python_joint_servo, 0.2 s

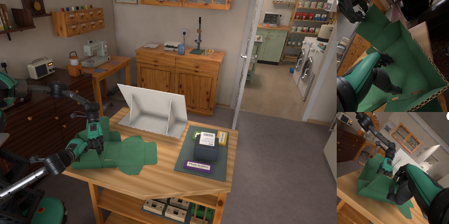R joints 42 46 -23 96 111 -67 -58, 521 -135 124, 15 52 -84, 17 82 54, 10, tips 17 29 107, 18 65 108, 6 43 74, -10 40 66, -21 39 59. L joints 78 35 -76 86 96 -58 -45, 540 32 16, 10 -2 -100, -8 100 -2, 83, tips 12 5 123, 22 -92 125, 4 -94 125, -13 -95 122, -27 -94 107. Torso joints 230. Base. Camera 801 -950 791, 11 86 -49, 99 -11 3
right.servo_j([0.739, 0.794, -0.402, 1.681, 1.931, -1.167, -1.010])
right.gripper.move(0.010)
right.move_thumb(0.017, 0.029, 0.107)
right.move_index(0.018, 0.065, 0.108)
right.move_middle(0.006, 0.043, 0.074)
right.move_ring(-0.010, 0.040, 0.066)
right.move_little(-0.021, 0.039, 0.059)
left.servo_j([1.366, 0.618, -1.333, 1.497, 1.669, -1.010, -0.785])
left.gripper.move(0.083)
left.move_thumb(0.012, 0.005, 0.123)
left.move_index(0.022, -0.092, 0.125)
left.move_middle(0.004, -0.094, 0.125)
left.move_ring(-0.013, -0.095, 0.122)
left.move_little(-0.027, -0.094, 0.107)
torso.move(0.230)
base.move(0.000, 0.000, 0.000)

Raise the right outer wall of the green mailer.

right.servo_j([0.740, 0.795, -0.403, 1.683, 1.929, -1.166, -1.006])
right.move_index(0.017, 0.065, 0.107)
right.move_middle(0.006, 0.043, 0.075)
right.move_little(-0.021, 0.039, 0.058)
left.servo_j([1.363, 0.621, -1.327, 1.504, 1.662, -1.009, -0.782])
left.gripper.move(0.080)
left.move_thumb(0.015, 0.001, 0.124)
left.move_index(0.021, -0.093, 0.125)
left.move_little(-0.028, -0.096, 0.107)
